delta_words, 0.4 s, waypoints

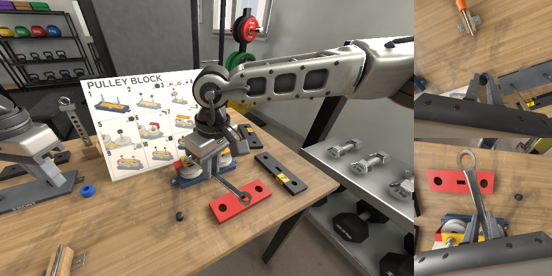R 11 287 260, 0 100 1, -73 1 -69, 17. L -327 256 206, 0 100 0, -99 0 15, 17. Base. Head 0 36. Camera 379, 0 58 81, 100 0 0

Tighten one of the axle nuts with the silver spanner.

R left 20 up 1 near 17 tipnear 1 cw 17 close 17 L right 0 tipaway 0 close 17 B500500500 E500500
